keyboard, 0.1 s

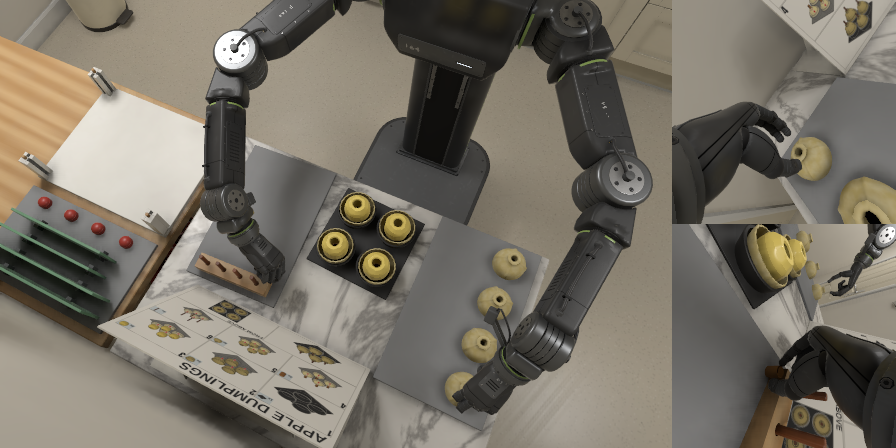R -197 984 278, -18 91 -38, 90 0 -44, 12, tips 13 22 104, 13 57 105, 5 37 63, -8 34 56, -18 33 50. L 200 933 45, 0 100 0, 71 0 70, 33, tips 12 -16 105, 20 -62 105, 5 -62 105, -8 -34 56, -18 -33 51. Base. Camera 1017, -5 93 37, 100 5 0

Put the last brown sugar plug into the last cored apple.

R> x7 thumb 0 1 0 index 0 -1 0 L> x1
